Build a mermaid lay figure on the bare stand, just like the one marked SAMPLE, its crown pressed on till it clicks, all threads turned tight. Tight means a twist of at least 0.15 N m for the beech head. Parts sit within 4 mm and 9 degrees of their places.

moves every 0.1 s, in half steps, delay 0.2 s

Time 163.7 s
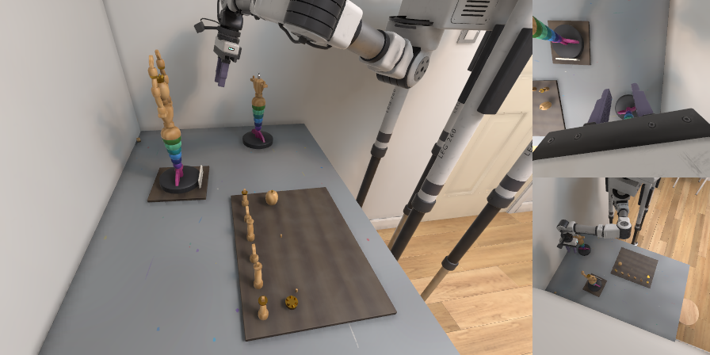C537 R457566459472595489464501593036e519509389

R404558498492510527500
R407560504492510530500
R409562507492510530500
R412566512494512531500
R415568515492512532500
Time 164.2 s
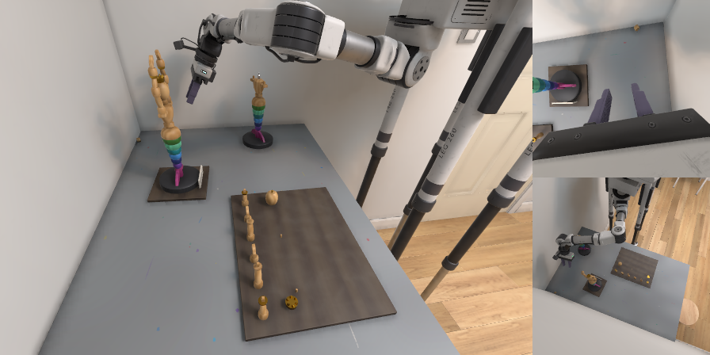C537 R432580458450586486474500596036e513519395

R418570518495510532500
R418570521497510531500
R419572520495510530500
R420570518495508527500
R423564515497508523500
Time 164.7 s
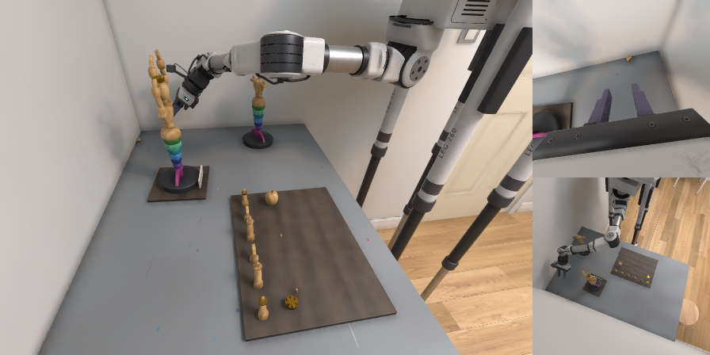C537 R409598461428568487482500598036e507534405

R430556511498508518500
R449542507500506514500
R469526505
R486512503501502504500
hold
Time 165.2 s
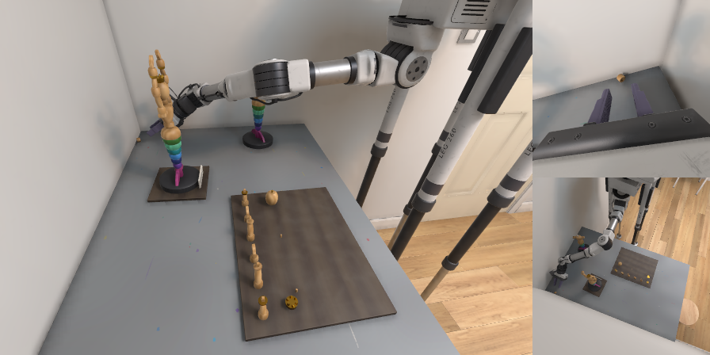C537 R392611464417555490488500599036e504548416

hold
hold
hold
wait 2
R485508495
R468514489
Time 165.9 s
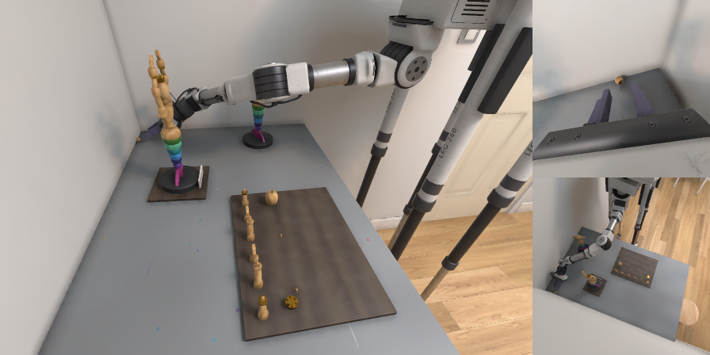C537 R391612464417554491489500599036e504549417

R463520488
R465520492
R472518494
R477514497
R482512498
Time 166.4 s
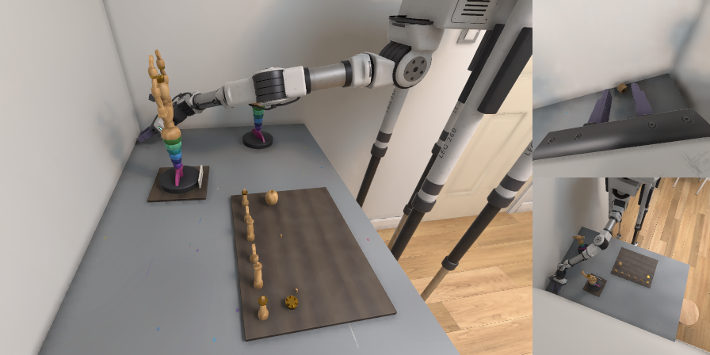C537 R382617462417555491489500599036e504554425

R486510497
R493506498
hold
R497504500
hold
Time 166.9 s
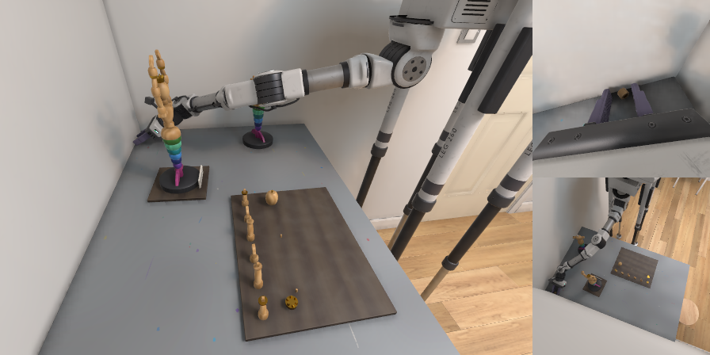C537 R379618461417554491489500599036e504556430

R497504500500500500500
hold
hold
hold
R499504499500500500500
R497504500500498500500
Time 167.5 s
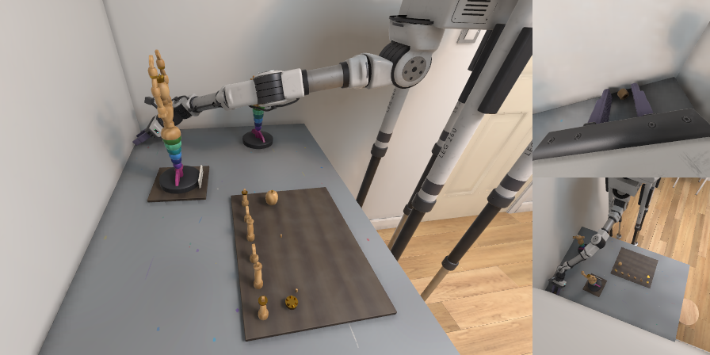C537 R379618461417554490488500599036e504556430

R499504501500496503500
R499504501500496506500
R500504500500496506500
R500504500501494504500
R500504500500496503500
hold
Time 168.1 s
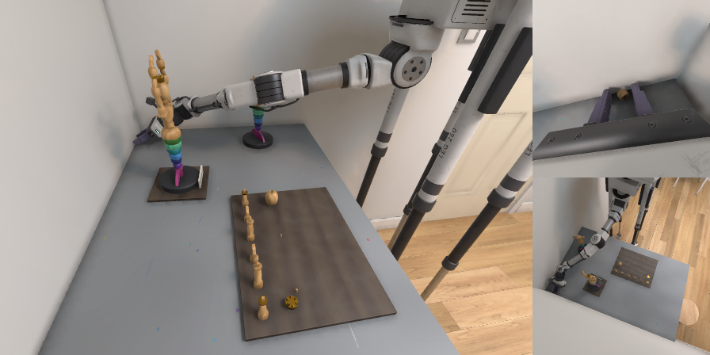C537 R379618461415551487485500599036e504557432

R500504500500498500500
hold
hold
hold
hold
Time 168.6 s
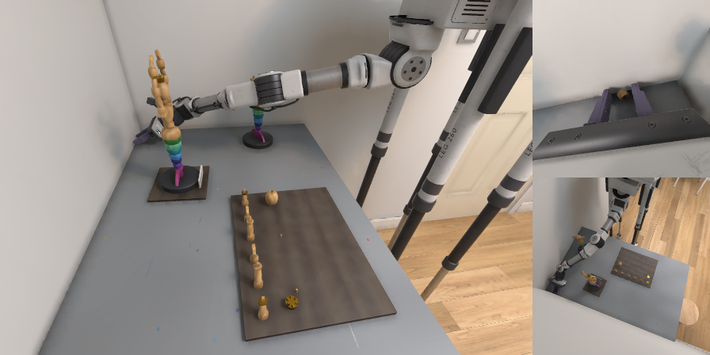C537 R379618461415550485483500598036e504558432

hold
hold
R500504500500500500477
hold
hold
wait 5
